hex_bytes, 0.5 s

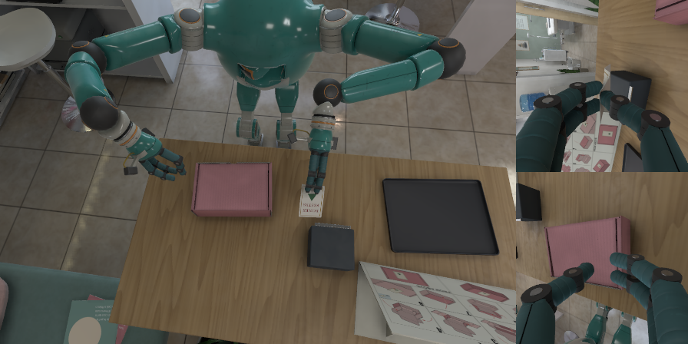R -258 700 280, 45 86 -24, -89 47 1, 18, tips 0 -18 146, 12 17 147, -12 17 147. L 102 702 233, -16 48 -86, 4 88 48, 0, tips 0 5 144, 12 -7 146, -12 -6 147. Base. Camera 891, -5 93 37, 100 5 0

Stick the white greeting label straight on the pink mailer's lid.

85E7788C2800800800DB2800800800800800800800800800D598457A77077A37B2FFF800800800800800800800800800800800800
